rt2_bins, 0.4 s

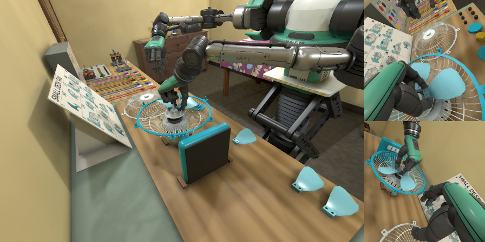R 524 -303 1033, 16 20 -97, 61 75 26, 56, tips 16 11 125, 24 82 126, 6 82 125, -10 41 66, -21 39 60. L 560 -87 962, -5 -3 -100, -35 94 -1, 9, tips 15 -30 124, 15 -61 126, 6 -45 63, -10 -43 56, -22 -42 51. Base. Camera 773 372 1246, -36 -74 -57, -87 48 -9

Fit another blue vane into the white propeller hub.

0 128 128 128 128 128 128 107 128 128 128 128 128 128 128 128 128 128 128 128 128 128 128 134 121 128 130 127 223 255 128 129 128 128 128 128 128 128 128 128 128 128 128 128 128 128 128 128
